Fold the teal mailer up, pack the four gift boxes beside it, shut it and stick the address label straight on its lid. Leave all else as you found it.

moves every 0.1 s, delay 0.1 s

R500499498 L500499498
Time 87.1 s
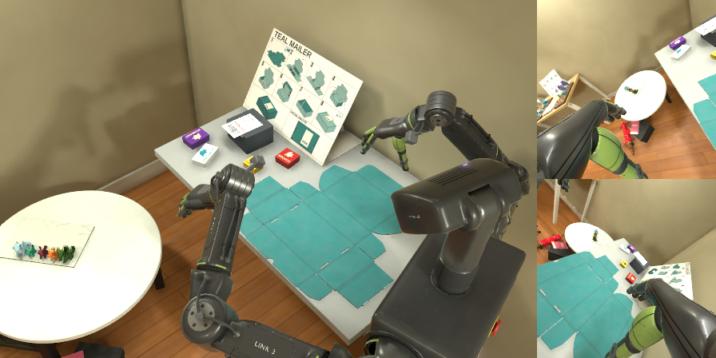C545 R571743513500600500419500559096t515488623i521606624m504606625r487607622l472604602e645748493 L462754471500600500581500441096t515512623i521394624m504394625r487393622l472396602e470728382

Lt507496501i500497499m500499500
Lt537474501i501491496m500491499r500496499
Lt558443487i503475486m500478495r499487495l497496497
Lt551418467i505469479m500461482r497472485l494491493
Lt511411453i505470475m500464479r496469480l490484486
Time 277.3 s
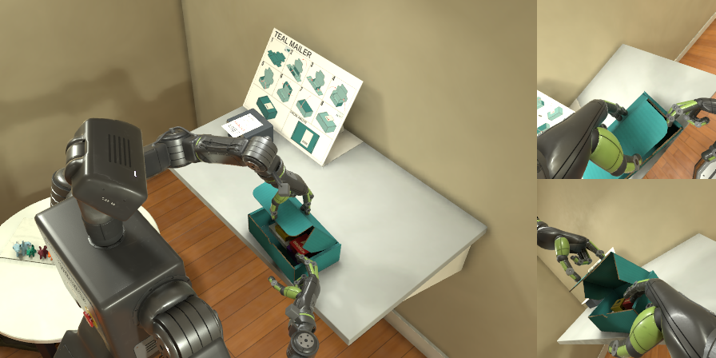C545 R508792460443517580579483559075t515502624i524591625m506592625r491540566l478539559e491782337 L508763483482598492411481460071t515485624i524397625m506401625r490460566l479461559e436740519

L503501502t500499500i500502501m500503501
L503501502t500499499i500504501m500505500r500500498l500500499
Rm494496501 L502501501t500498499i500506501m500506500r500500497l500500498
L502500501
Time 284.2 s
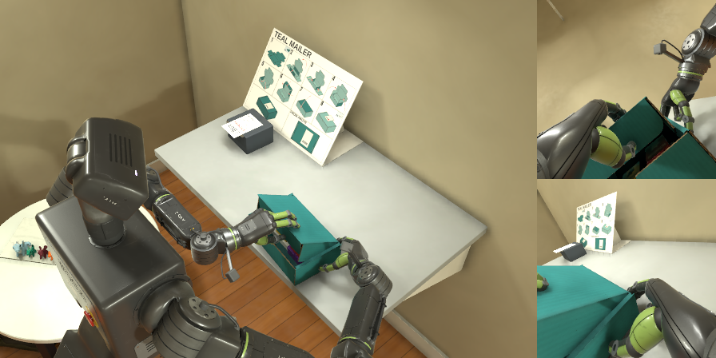C545 R539801477436567538553501585076t515502624i524593626m506592625r491540566l478539559e528760369 L507782482570561539443579479036t515467623i524415626m506417625r490459562l479460557e407769516

hold
Ri500498500
L500500500
hold
Ri500498500
R498499500
hold
R498499500i500497500
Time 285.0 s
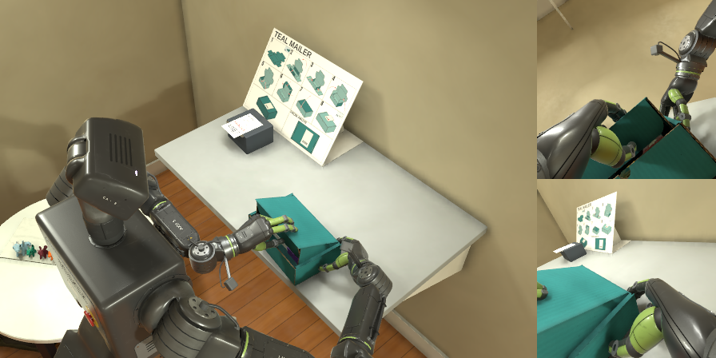C545 R539801477436567538553501585075t515502624i523592625m506592625r491540566l478539559e528760369 L506785481572557540446582481037t515468623i524415626m506417625r490459562l479460557e405772514

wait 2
Ri500497500 L497503499497500505500e502497503
L495505497494500510500
L495503497492500513500
L496501498490500514500t501496499m501502501
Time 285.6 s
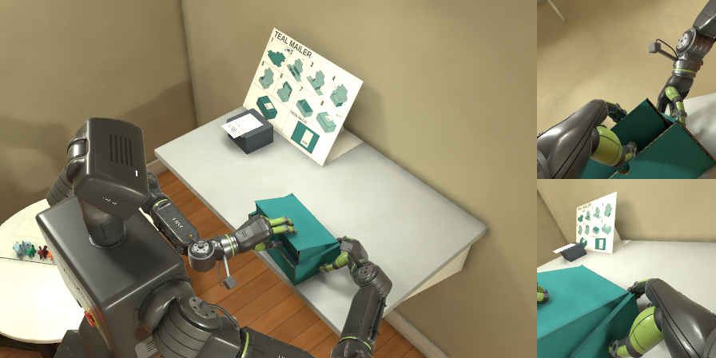C545 R539801477436567538553501585075t515502624i523592625m506592625r491540566l478539559e528761369 L505786480568563537441577477038t515468624i524415626m506417625r490459562l479460557e406771514

Ri501497500 L497499498490500515500
L498498499490499515500e512490505
L499497499490499515500t500497499m500503500
L500498499491499515500
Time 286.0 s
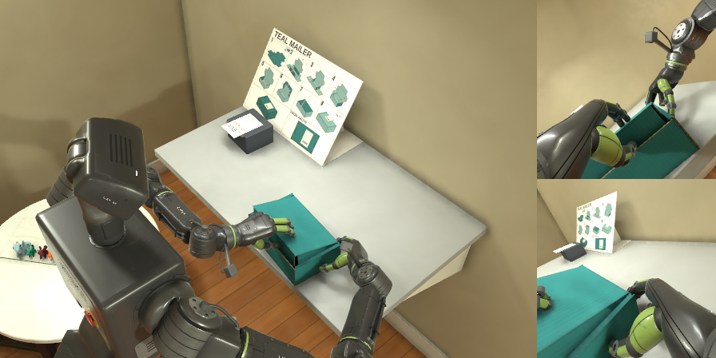C545 R539801477436567538553501585075t515502624i524592625m506592625r491540566l478539559e528760369 L503787479552581527426558467036t515467623i524415626m507417625r490459562l479460557e409768516

L500500499491499515500
L499501499491500515500
Ri500498501 L498503499492500515500
L498506499493500514500i500501500m500503500e512492502
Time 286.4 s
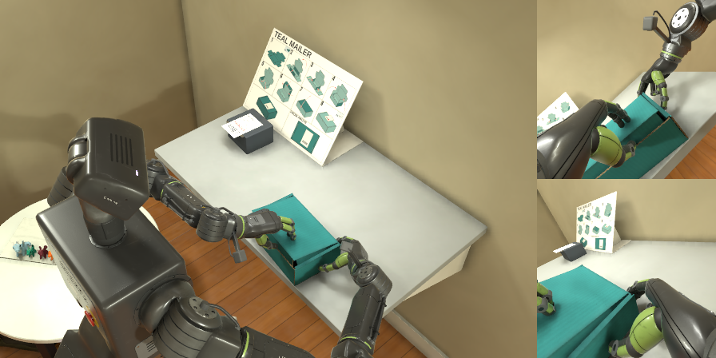C545 R539801477436567538552501585075t515502624i524591625m506592625r491540566l478539559e528760369 L503787478532594515415535460034t515466623i524416626m506418625r490459562l479460557e414765517

L498509499496500508500t500497500i500502500
L498509499498500503500t500501500m500504499l500500499
L497507500t501498500r500500499
Ri500499500 L498507500t501500501
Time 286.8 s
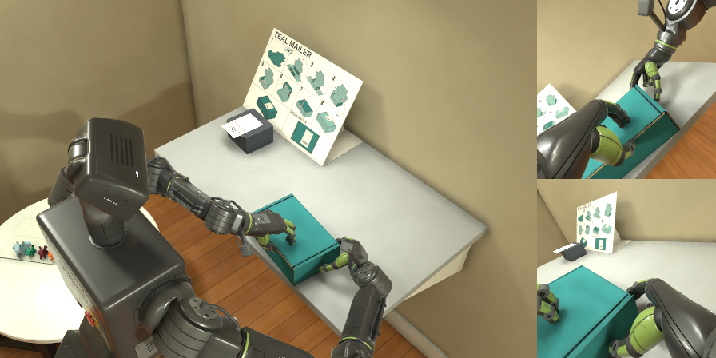C545 R539801477436567538552501585074t515502624i524590626m506592625r491540566l478539559e528761369 L502790478520598509412522458031t515464622i524418626m506418625r490459562l479460556e417763517

Ri500499500 Lt500498500
Ri500501500 L499502500t500497499i500501500m500503500
Lt500495499i500502500m500504500
Lt500494498i500503500m500505500
Lt500493498l500500499
Lt501491497i500504499m500506499r499499499e496513491
Lt501491497m500506499e492525482
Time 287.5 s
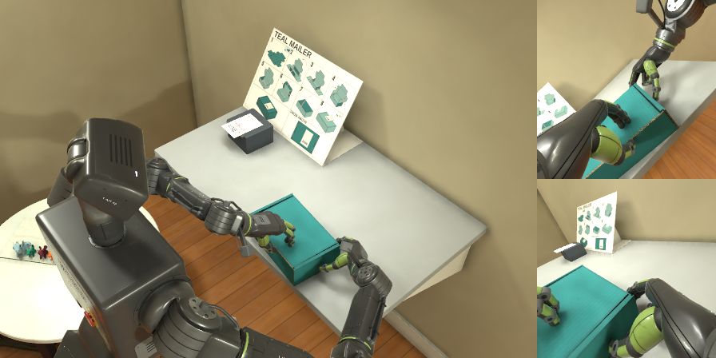C545 R539801477436567538552501585075t515502624i524592626m506592625r491540566l478539559e528761369 L502791478519598509412521458029t515464623i524420626m506421625r490459561l478460555e416766516

L499502500t501489496i499504499m500506499r500499498l501500499e491529476
L500502500t501488496i499505500m500506500e491529473
L500502500t501488496m500506500l500499499e492528471
Lt502487496i500505500m500506500r500500499l500499499e493526470
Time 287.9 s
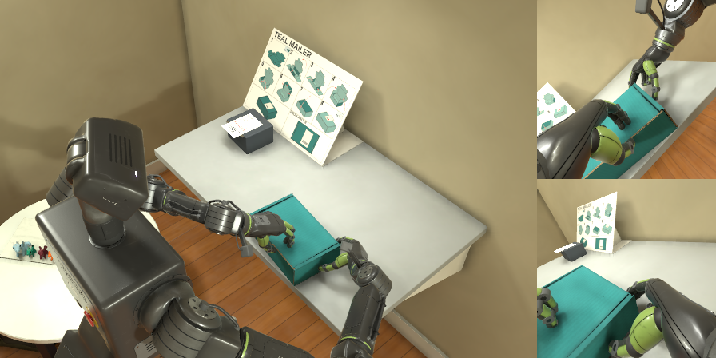C545 R539801477436567538552501585075t515502624i524592626m506592625r491540566l478539559e528760369 L502791478519598509412521458024t515462622i523422625m506424624r490458559l479460554e413775508

L499502500t502485495i500506500m500507499r499499498l500499499e494525467
Ll500500498e494523465
R506497498t500513500i500501500m500488500 L498493503501500500500t501489496r500500499l500500499e498515474
R517494493501499499500 L496477509502499498500t500501500m500500501r500502503l501501502
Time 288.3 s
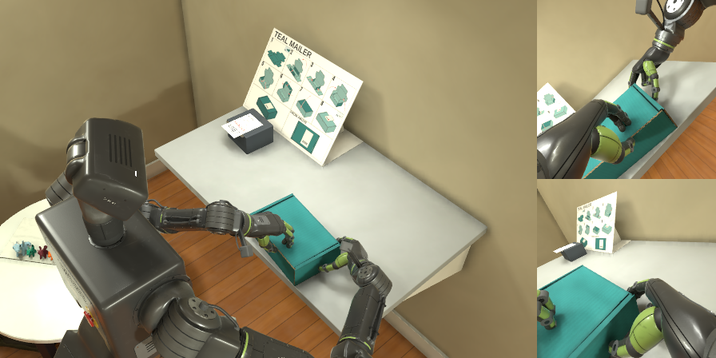C545 R539801477436567538552501585075t515502624i524592626m506592625r491540566l478539559e528761369 L502791478519598509412521458019t515460622i523423625m506430623r490458558l478459553e410785494

R525490485t500512500m500488500 L491472521504498493500t499520503i501501500m500496502r500501503l500501503
R527485475t500501500i500498500m500499500 L484484534507498488500t499527504r500501507l501502506
R521475473t500508499i500492500m500497499r500500499l501500499 L478494544509497485500m500497501
R509461480t500502500i500491500m500496500r500500501l501500500 L476497547510497484500t500510501r500501505l501501504
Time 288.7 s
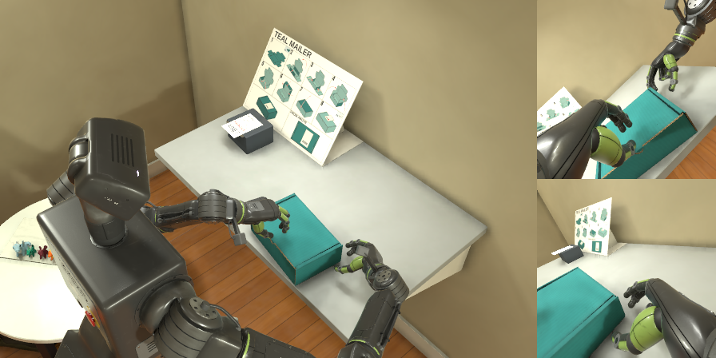C545 R549797470436567538552500586057t515514624i524593626m506579625r491540566l478539559e529758366 L499783487529595515415532458027t515470623i524428625m506428625r490459561l478460555e404786496

R500456489500497497500t500503500i500489500 L477498546510497483500r500500502
R495460496501493493500t500501501i500489500l500500501e509481495 L478499546510497483500l500500501
R492471502502490491500t500507499i500498499m500497499r499500499 L479499547510497483500
R491485505502489489500t501518497i499495499m500492498r500500497l500500498 L479499547510497483500
